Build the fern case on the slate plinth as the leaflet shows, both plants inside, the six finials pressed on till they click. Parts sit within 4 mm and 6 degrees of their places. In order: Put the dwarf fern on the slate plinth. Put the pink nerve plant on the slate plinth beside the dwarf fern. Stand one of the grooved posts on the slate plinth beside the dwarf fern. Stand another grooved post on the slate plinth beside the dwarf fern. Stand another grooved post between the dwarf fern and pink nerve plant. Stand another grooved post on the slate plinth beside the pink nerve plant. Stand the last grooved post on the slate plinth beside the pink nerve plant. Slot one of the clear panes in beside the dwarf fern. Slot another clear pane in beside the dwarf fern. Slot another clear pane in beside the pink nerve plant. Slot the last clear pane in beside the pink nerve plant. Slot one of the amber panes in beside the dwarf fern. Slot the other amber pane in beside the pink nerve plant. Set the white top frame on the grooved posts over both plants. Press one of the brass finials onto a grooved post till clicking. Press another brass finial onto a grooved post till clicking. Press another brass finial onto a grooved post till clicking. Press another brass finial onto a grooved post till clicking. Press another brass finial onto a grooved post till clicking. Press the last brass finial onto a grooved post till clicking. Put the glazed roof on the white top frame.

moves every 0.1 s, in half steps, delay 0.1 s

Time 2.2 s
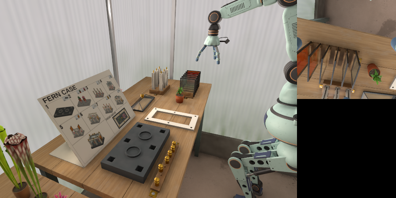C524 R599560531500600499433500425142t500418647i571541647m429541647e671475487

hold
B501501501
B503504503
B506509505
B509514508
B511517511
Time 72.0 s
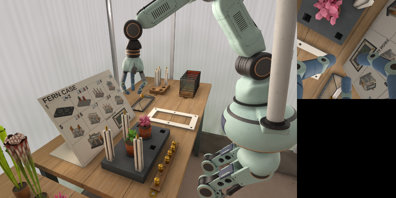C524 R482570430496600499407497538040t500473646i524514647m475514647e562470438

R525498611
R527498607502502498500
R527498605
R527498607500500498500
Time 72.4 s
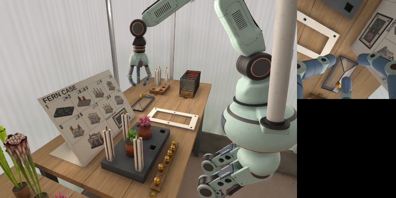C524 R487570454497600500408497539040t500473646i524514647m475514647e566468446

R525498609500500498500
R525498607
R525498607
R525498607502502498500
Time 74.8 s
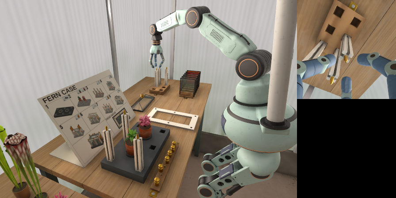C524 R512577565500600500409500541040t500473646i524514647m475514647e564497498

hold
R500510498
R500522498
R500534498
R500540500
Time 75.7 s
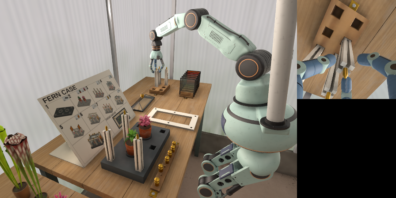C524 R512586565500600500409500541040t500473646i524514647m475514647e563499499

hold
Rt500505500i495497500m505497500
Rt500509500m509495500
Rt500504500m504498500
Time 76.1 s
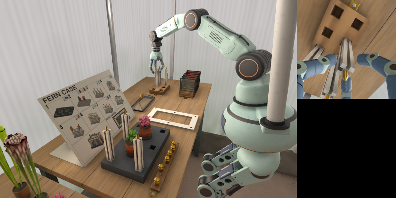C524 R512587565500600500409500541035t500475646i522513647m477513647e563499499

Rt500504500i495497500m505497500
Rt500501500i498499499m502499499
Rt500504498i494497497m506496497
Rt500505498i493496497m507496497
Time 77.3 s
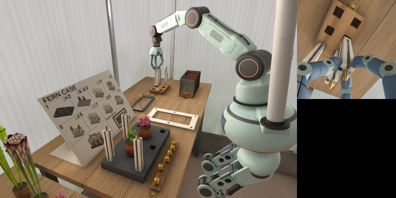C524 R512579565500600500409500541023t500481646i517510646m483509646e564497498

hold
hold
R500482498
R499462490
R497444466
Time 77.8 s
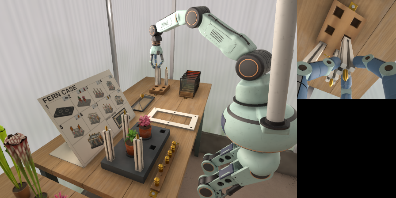C524 R512577565500600500409500541023t500481646i517510646m483509646e564496498

R495438439m507498497
R493450413
R493474399498502498500
R491484395
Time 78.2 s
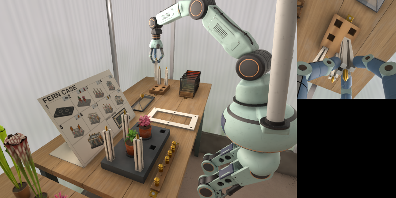C524 R511565553500600500409500541023t500481646i518510646m484509646e567484488

R489488393
R491488393
R491486391
R493486395
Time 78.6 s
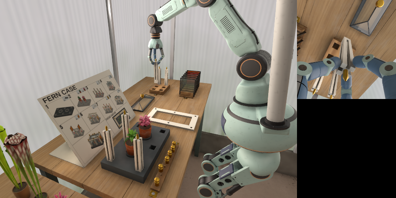C524 R510562529501600500409501542023t500481646i518510646m484509646e571473473

R491488395
R491488393
R491488395
R491488397
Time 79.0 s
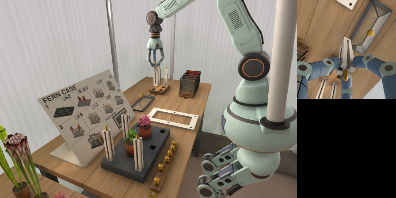C524 R508559505501600500409501542023t500481646i518510646m484509646e576465461

R491486395
R491486395
R491486393
R491488393
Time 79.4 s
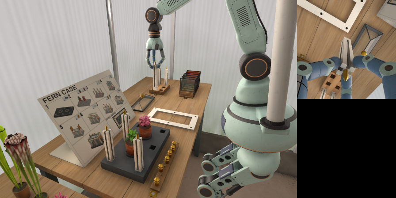C524 R507557482501600500409501542023t500481646i518510646m484509646e581461452

R491488393
R491488395498500502500
R491488391i493497497m506499498
R491486391
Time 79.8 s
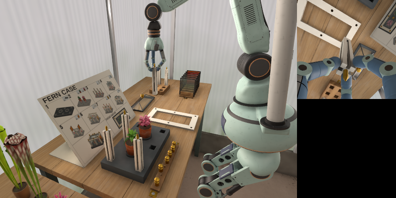C524 R506554459501600500409501542023t500481646i518510646m484509646e585458447

R489486393
R489488395
R491488395
R491488393498502500500
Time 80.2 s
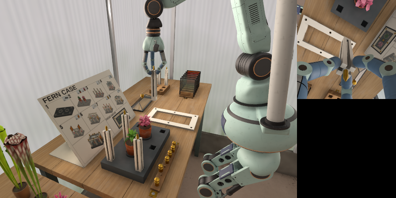C524 R504551432501600500409500542023t500481646i518510646m484510646e584458441

R491488391
R491494391
R491502395
R491520399
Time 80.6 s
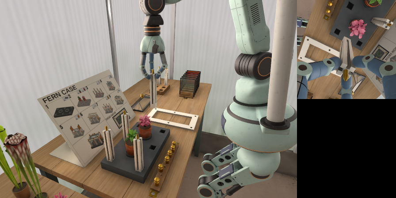C524 R503549411501600501409500542023t500481646i518510646m484510646e581460437

R492542407
R494568425
R496586449
R498594472
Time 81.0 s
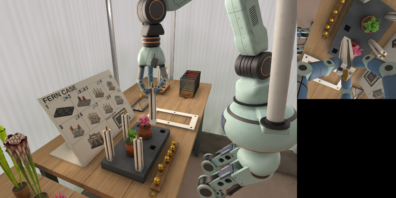C524 R502558391501600501409501542023t500481646i518510646m484510646e573464429

R499590488
R500570498
R500546500
R500522500
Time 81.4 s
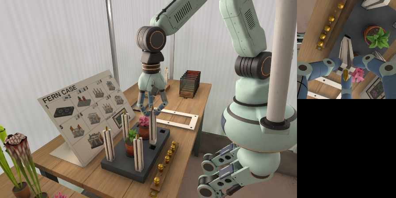C524 R502578387501600500409501542023t500482646i518510646m484510646e565469424

R500506500
hold
hold
R498500502
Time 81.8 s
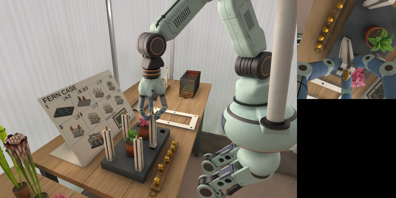C524 R502579387501600500409501542023t500482646i518510646m484510646e564470424

R498502502500502500500
R498504502
R498504502500502500500
R498506502500502500500
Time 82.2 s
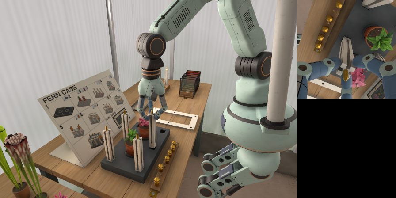C524 R501580387501600500410501543023t500482646i518510646m484510646e564470424

R500510500
R502514500
R502516500500500502500
R502520500
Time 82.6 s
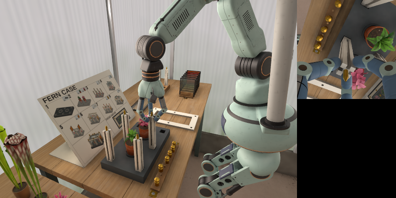C524 R501582387501600500410501544023t500482646i518510646m484510646e563471423

R502522500
R500514500
Ri492498497m505497498
hold
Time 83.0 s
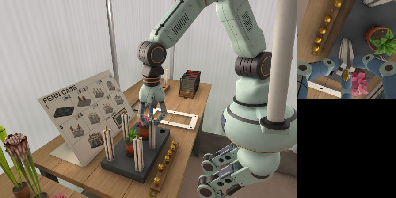C524 R501586388500600500410500544023t500482646i518510646m484510646e562472423

hold
Rt500502500i496498499m503499499
Rt500499500i500499500m501500500
Rt500498500i502501500m499502500
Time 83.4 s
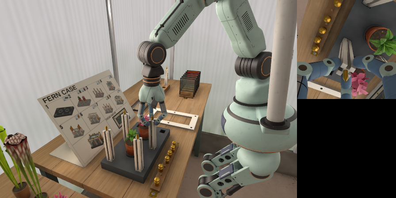C524 R501586388500600500410500544023t500481646i517510646m483509646e562472423

Rt500496500i504502500m497503500
Rt500493500i506504500m493504500
Rm494504500
Rt500495500i503502500m496502500
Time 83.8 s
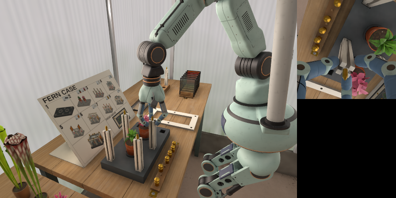C524 R501586388500600500410500544031t500477646i521512647m480512647e562472423

hold
hold
hold
hold
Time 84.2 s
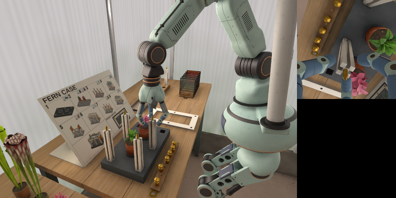C524 R501586388500600500410500544039t500472646i524514647m476514647e562472423

hold
hold
hold
hold
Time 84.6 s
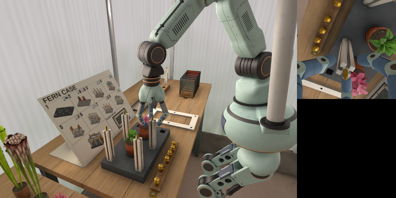C524 R501586388500600500410500544039t500472646i524514647m476514647e562472423

hold
hold
hold
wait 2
R500480500
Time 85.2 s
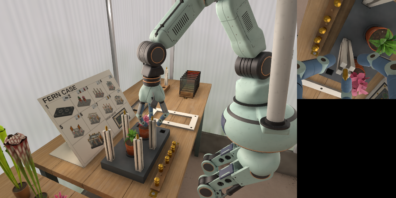C524 R501586388500600500410500544039t500472646i524514647m476514647e562472423

R502458502
R504436520
R506426543
R514448573
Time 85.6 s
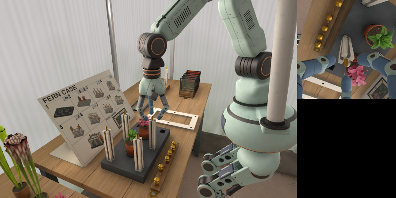C524 R502578389500600500410500544040t500472646i524514647m476514647e566468425

R518478598
R519496608
R519498608
R521498610
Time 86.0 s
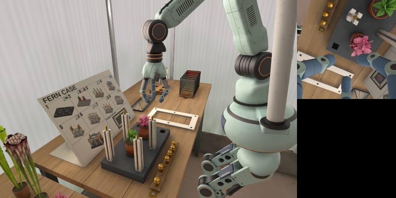C524 R505571411500600499410500544040t500472646i524514647m476514647e576462437

R520498612
R521498610502498500500
R521498606
R521498610
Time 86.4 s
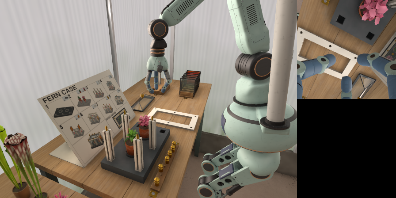C524 R509570433499600499410500544040t500472646i524514647m476514647e581460442

R520498612
R519500608502500498500
R519500608
R519498608
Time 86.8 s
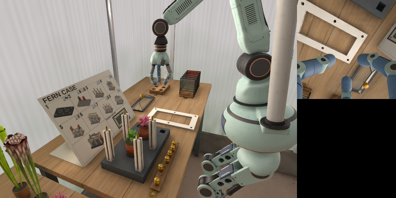C524 R513570457500600499410500543040t500472646i524514647m476514647e585459447

R521498610
R520498612502498500500
R519500608
R519498608
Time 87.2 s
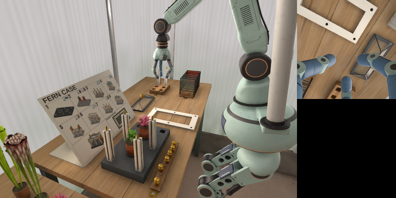C524 R517569481500600499410500543040t500472646i524514647m476514647e584460452

R521498610502500498500
R521498610
R519500610
R519500608
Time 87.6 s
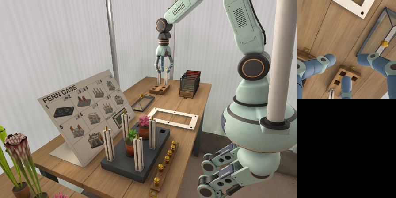C524 R521569505500600499409500542040t500472646i524514647m476514647e581463460

R519498610
R519498610502498500500
R521498608
R521498608
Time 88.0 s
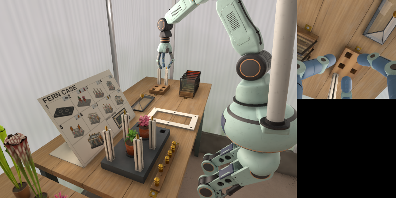C524 R525568529500600499409500542040t500472646i524514647m476514647e577468472

R521498610
R521500610
R519502606
R517514602
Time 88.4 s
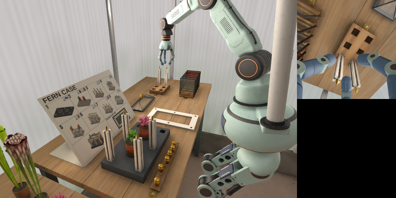C524 R529568553500600499409500541040t500472646i524514647m476514647e575477486

R516528592
R511540557
R504542524
R500526504
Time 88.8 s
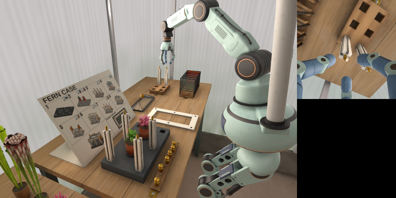C524 R532573572500600499409500541040t500472646i524514647m476514647e574490499

hold
R500500500
hold
R500502500
R500510500500498498500
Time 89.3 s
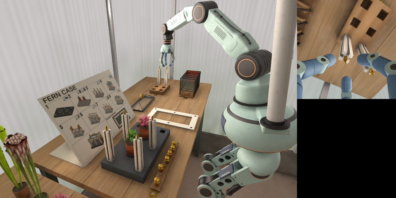C524 R532577573499600500409500541040t500472646i524514647m476514647e574491500

R500520500
R500534500
R500542500
R500538500
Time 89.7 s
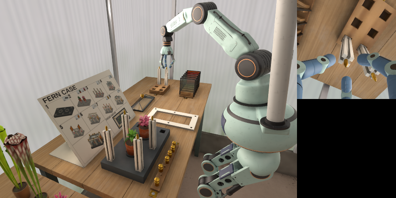C524 R532581573500600500409501541040t500472646i524514647m476514647e573492501

R500528500
R500514500
hold
hold
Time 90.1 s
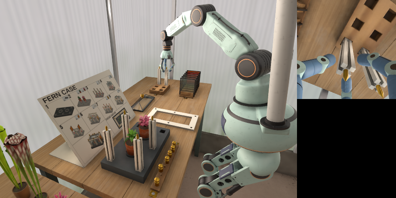C524 R532587573500600500409501541040t500472646i524514647m476514647e572494502

Rt500510501i496497500m504498500
hold
Rt500505500i496497500m504498500
Rt500503500i495498500m504497500
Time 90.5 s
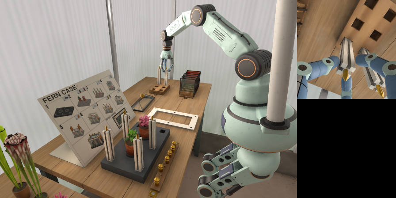C524 R532587573500600500409500541029t500480647i521512647m479512647e572494502

Ri495498500m504497500
Rt500501500i499500500m501499500
Rt500504498i495497498m505498498
Rt500506497i493496496m507497496
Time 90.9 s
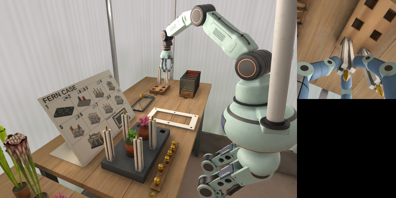C524 R532587573500600500409500541025t500481647i518511647m482510647e572494502

R500490500
R500474500m507496497
R500464500
R500460500m506497498
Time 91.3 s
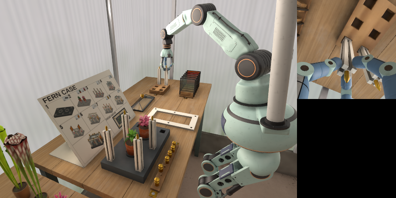C524 R532584573500600500409500541021t500483646i517509646m483509646e572493502

R500468500
R500486500
hold
hold
